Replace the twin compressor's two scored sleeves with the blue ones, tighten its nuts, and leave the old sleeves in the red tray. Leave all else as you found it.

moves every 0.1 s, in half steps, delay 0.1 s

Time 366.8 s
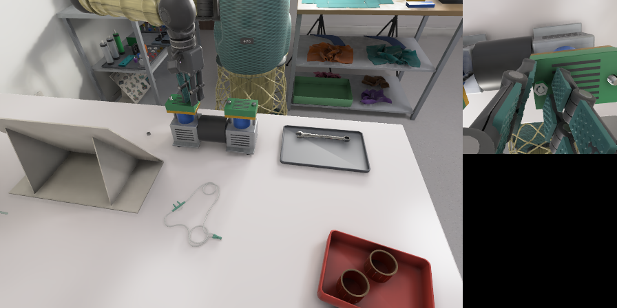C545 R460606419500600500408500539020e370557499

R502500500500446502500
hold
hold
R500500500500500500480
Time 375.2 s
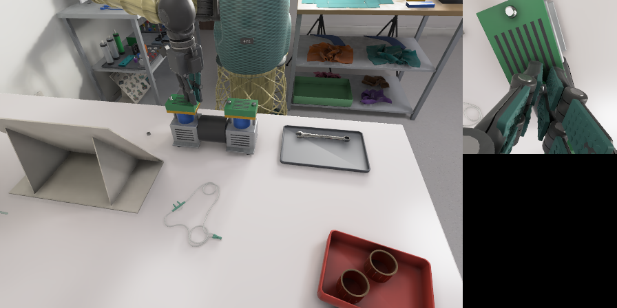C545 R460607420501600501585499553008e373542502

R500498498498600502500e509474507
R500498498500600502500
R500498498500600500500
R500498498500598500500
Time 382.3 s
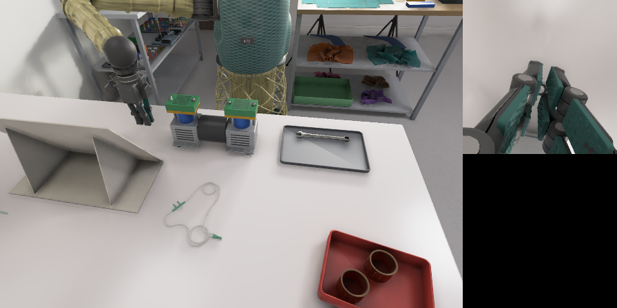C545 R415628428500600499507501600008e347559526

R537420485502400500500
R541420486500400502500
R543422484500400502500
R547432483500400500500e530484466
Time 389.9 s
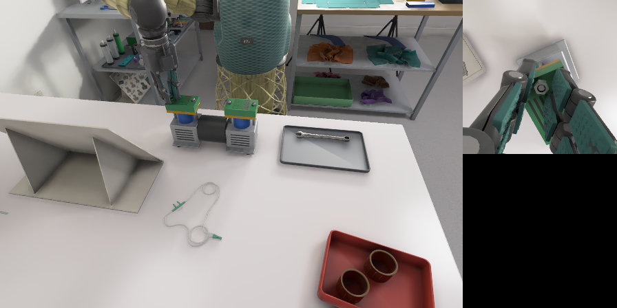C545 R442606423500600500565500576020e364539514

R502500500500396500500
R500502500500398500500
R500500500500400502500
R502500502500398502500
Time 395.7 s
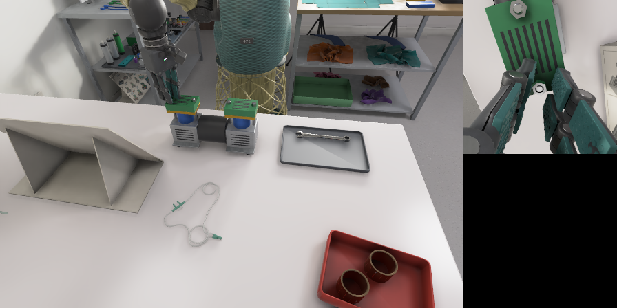C545 R442607423500600500436500424020e381511520

R500502500500402502500e461546492
R500502500500394500500
R500500500500396500500
R502498500500394500500
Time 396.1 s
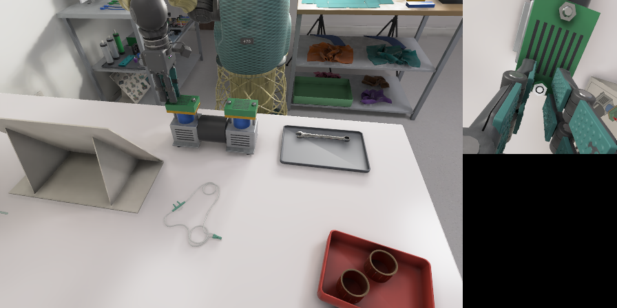C545 R442607423500600500503500400020e374520519

R502500500500394500500
R500502500500394500500
R500502500500396500500
R502500500500394500500
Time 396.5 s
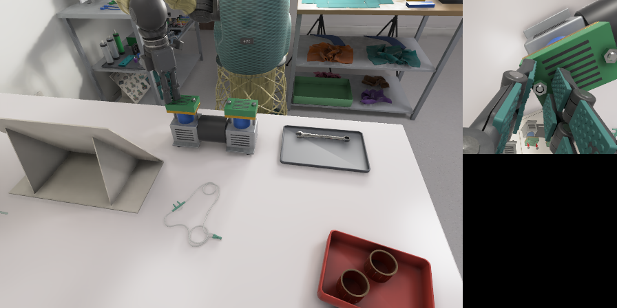C545 R442607423500600500574500433020e369528517

R502498500500396500500
R500500500500394500500
R500500500500394500500e483536491
R502500500500394502500
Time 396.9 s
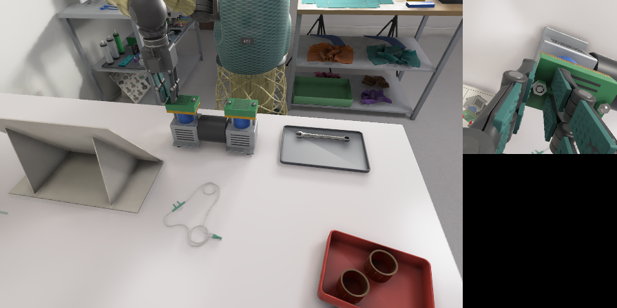C545 R442607423500600500600500507020e365535515

R502500500500396500500
R502500500500394500500
R500502500500394500500
R500500500500394500500
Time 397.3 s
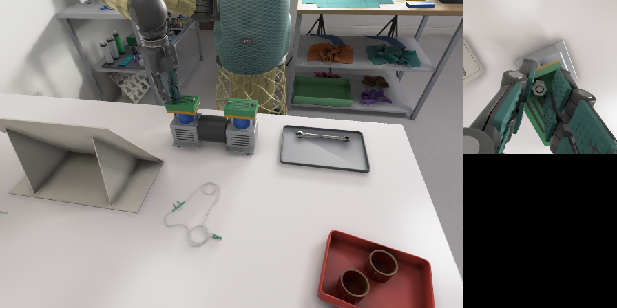C545 R442607423500600500565500576020e363541514

R500500500500394500500
R500500500500398500500e491526495
R502500500500400500500
R502500500500400502500
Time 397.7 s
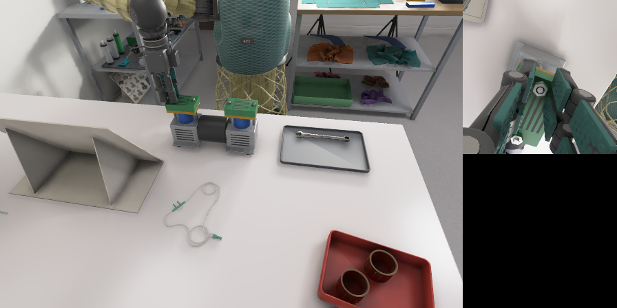C545 R442607423500600500491500600020e361546513

R502500500500400502500
R502498502500400500500e493526495
R500500500500400500500
R500502500500400500500
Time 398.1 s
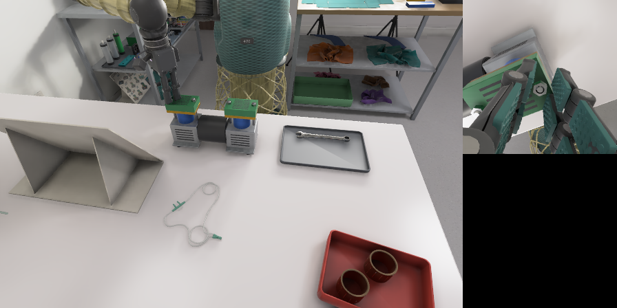C545 R442607423500600500424500565020e360551511

R502498500500412500500
R502500502500450500500
R500500500
hold
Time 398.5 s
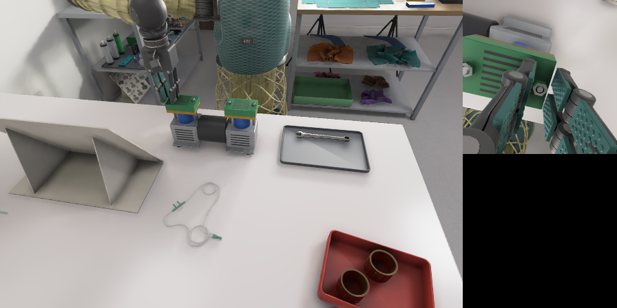C545 R442607423500600500402500520020e359553511

R502498500500500500480
hold
hold
hold
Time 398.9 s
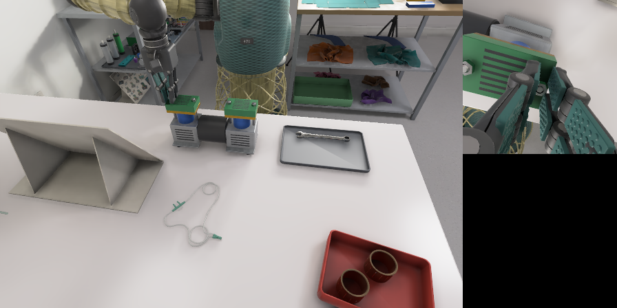C545 R442607423500600500402500520008e359553511

R500500500500502502500
R500500500500532500500
R500500500500572500500
R500500500500594500500e504486503
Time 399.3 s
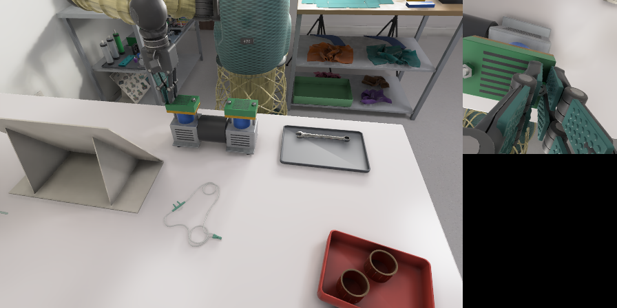C545 R442607423500600500407500537008e360552511

R500500500500600500500
R500500500500600500500
R500500500500600500500
R500500500500602500500
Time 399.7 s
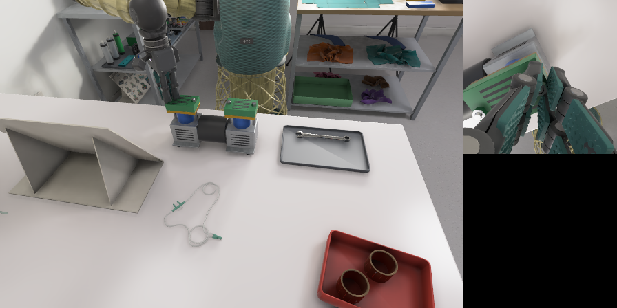C545 R442607423500600500458500591008e361547512

R500500500500604500500e505482505
R500500500500604500500
R500500500500604500500
R500500500500604500500
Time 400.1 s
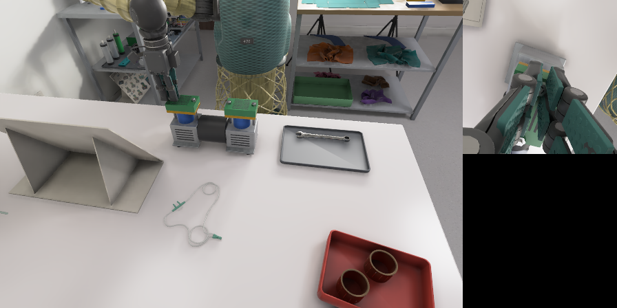C545 R442607423500600500535500594008e362543513

R500500500500606500500
R500498500500606500500
R500498500500606500500e509476505
R500498500500604500500
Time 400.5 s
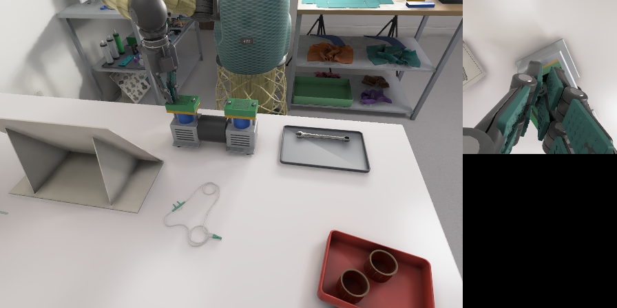C545 R442607423500600500592500540008e365537515

R500498500500606500500
R500498500500606500500
R500498500500606500500
R500498500500604500500
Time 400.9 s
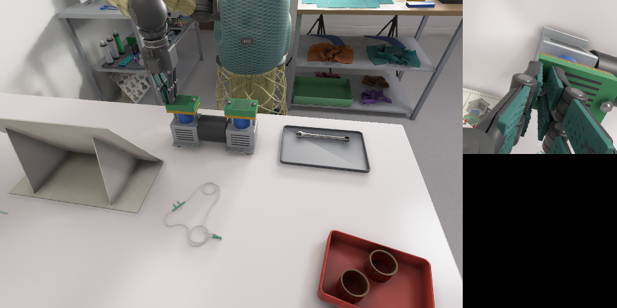C545 R442607423500600500592500462008e368530516

R500498500500604500500e517468507
R500498500500606500500
R500498500500606500500
R500498500500606500500
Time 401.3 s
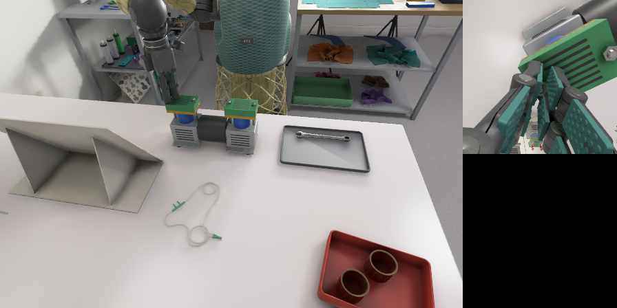C545 R442607423501600500537500407008e372522518

R500498500500606500500
R500498500500606500500e531462507
R500498500502604500500
R500498500502584500500
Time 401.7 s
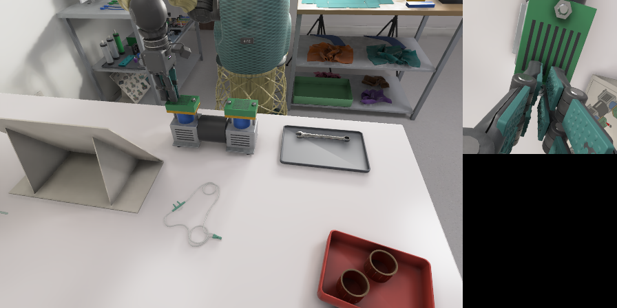C545 R442607423500600500458500409008e379514520

R500498500500544502500
hold
hold
R500498500500500500512
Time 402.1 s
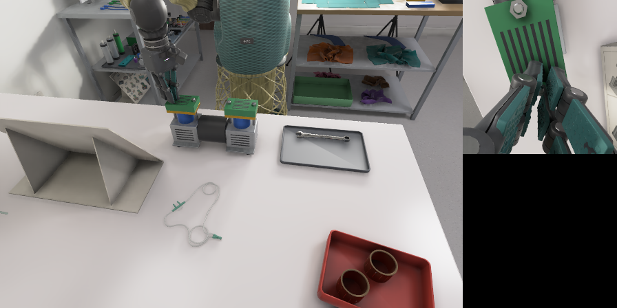C545 R442607423500600500434500425008e381511520

hold
hold
hold
R502498500500494500500
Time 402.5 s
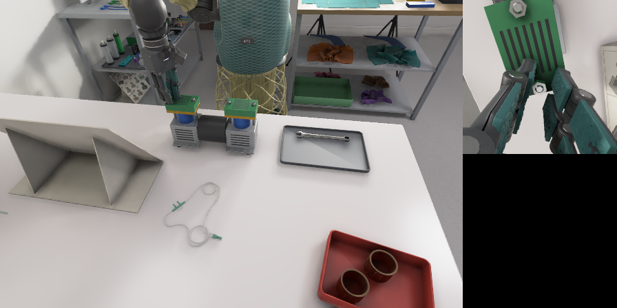C545 R442607423500600500434500425020e381511520

R502498500500458500500
R500500500500418502500
R500502500500398502500
R500502500500396500500
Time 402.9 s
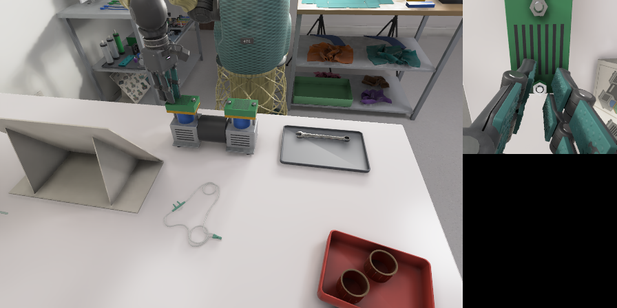C545 R442607423500600500470500405020e376517519

R502500500500396500500e467546489
R502500500500394500500
R500502500500394500500
R500500500500394500500
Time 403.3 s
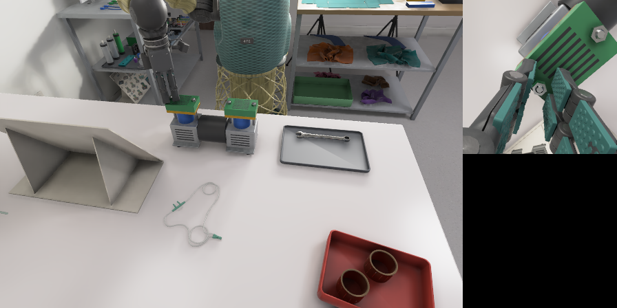C545 R442607423500600500548500412020e370526517

R502500500500394502500
R500500500500394502500
R502500500500394500500
R502500500500394500500e483538491
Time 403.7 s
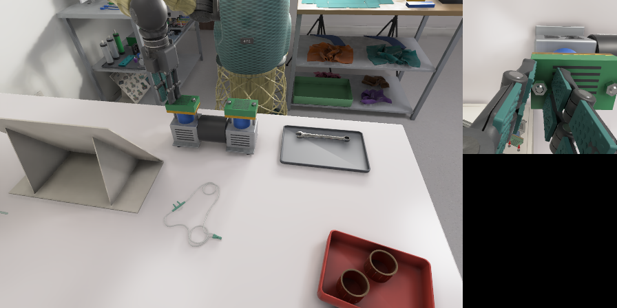C545 R442607423500600500597500474020e366533516

R500500500500396500500
R500500500500396500500
R502500500500394500500
R502500502500394502500
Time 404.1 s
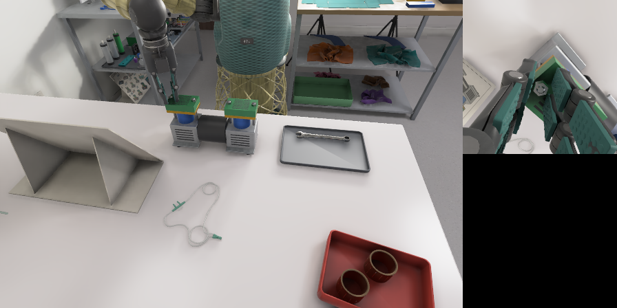C545 R442607423500600500586500551020e363540514

R500500500500396502500
R500500500500396500500
R500500500500396500500e491530493
R502500500500398500500
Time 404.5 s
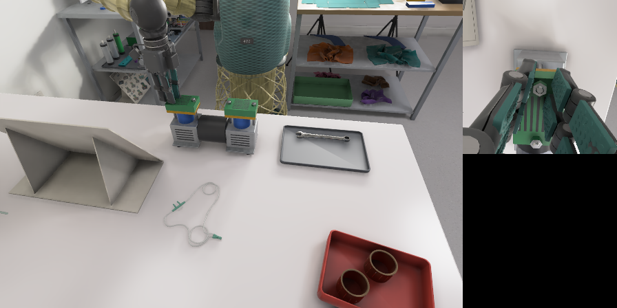C545 R442607423500600500523500597020e361545513

R502502500500398502500
R502500500500400502500
R502500500500400500500
R500500500500400500500
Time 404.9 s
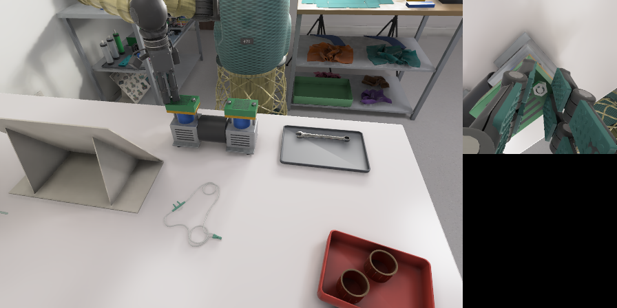C545 R442607423500600500448500586020e360549512

R500500500500400500500e495524493
R500500500500400502500
R500500500500424502500
R502500502500464500500
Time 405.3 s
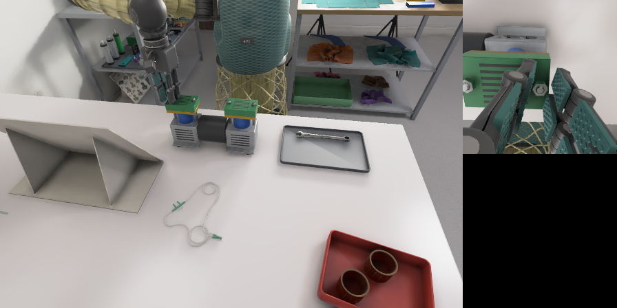C545 R442607423500600500404500528020e359553511

R502500500
hold
R500500500500500500480
hold
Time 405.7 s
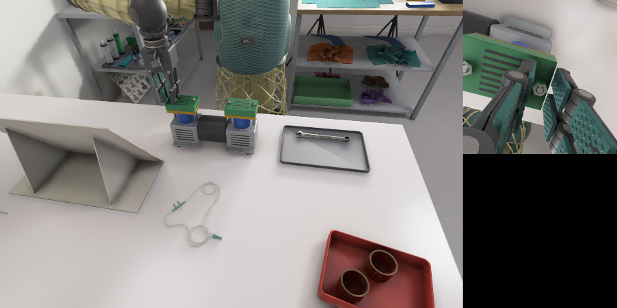C545 R442607423500600500402500520020e359554511

hold
hold
R502500500500508502500
R502500500500542500500
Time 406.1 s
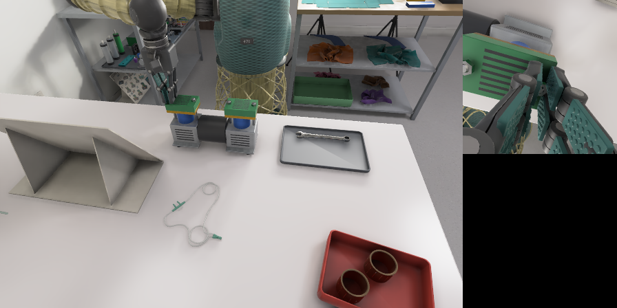C545 R442607423500600500402500520008e359553511

R502500500500580500500
R500500500500598500500e504486503
R500500500500600500500
R500500500500600500500
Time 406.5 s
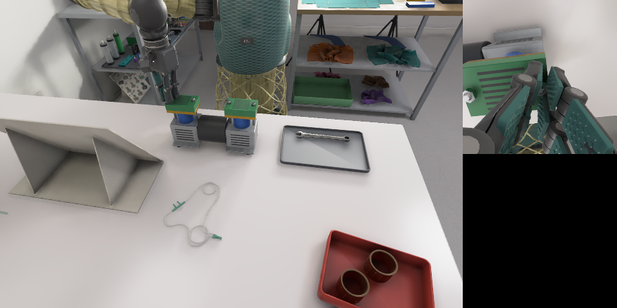C545 R442607423500600500430500572008e360550512

R500498500500600498500
R500498500500602498500
R500498500500604500500e506482503
R502498500500604500500
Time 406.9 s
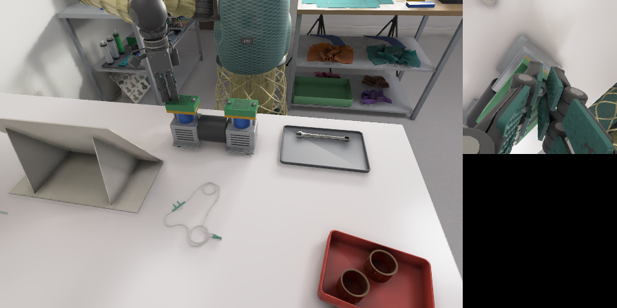C545 R442607423500600500500500600008e361546513

R502498500500604500500
R500498500500604500500
R500498500500606500500
R500498500500604500500
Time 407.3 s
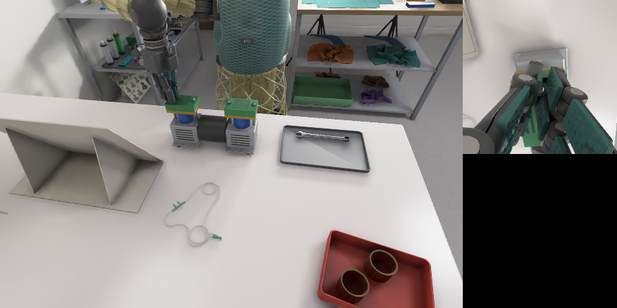C545 R442607423500600500572500570008e363540514

R500498500500606500500
R500498500500606500500e511476506
R500498500500606500500
R500498500500604500500
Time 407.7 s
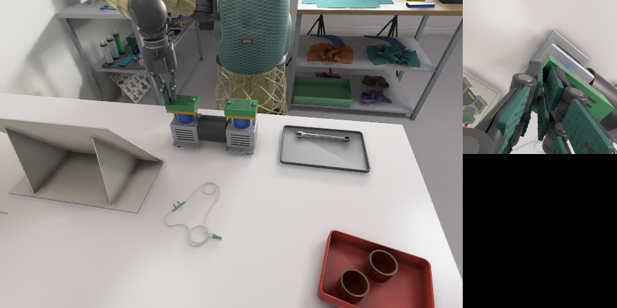C545 R442607423500600500600500496008e366534516

R500498500500604500500
R500498500500606500500
R500498500500604500500
R500498500500604500500e519468507
